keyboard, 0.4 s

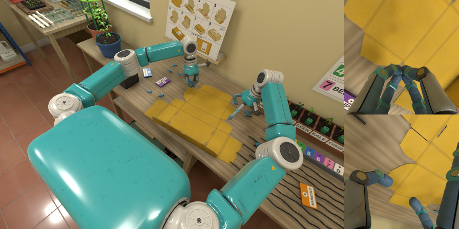R 347 615 522, -14 98 15, -68 -21 70, 40, tips 0 -27 111, 97 0 108, 0 27 111, -96 0 109. L 124 613 684, 16 98 -14, 75 -21 -62, 3, tips 0 8 124, 8 0 124, 0 -8 123, -9 0 124. Base. Camera 733, 2 79 61, 100 -3 0

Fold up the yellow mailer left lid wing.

R> d1 w1 L> f1 w2 x3 B 30 -2 3.3
